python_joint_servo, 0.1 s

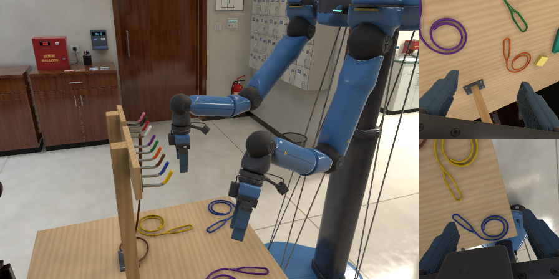R joints -24 40 62 0 -102 24, 610 18 222, 0 0 -100, 0 -100 0, 94. L joints 23 10 108 -10 -93 -43, 520 444 240, 32 32 -89, 22 89 40, 85. Torso joints 767. Base. Camera 725 1068 773, -19 -90 -40, -98 20 2
right.servo_j([-0.416, 0.695, 1.082, 0.000, -1.778, 0.416])
right.gripper.move(0.094)
left.servo_j([0.403, 0.182, 1.881, -0.170, -1.618, -0.744])
left.gripper.move(0.085)
torso.move(0.767)
base.move(0.000, 0.000, 0.000)

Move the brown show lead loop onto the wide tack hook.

right.servo_j([-0.415, 0.694, 1.084, 0.001, -1.778, 0.415])
left.servo_j([0.355, 0.111, 1.936, -0.263, -1.408, -0.869])
left.gripper.move(0.082)
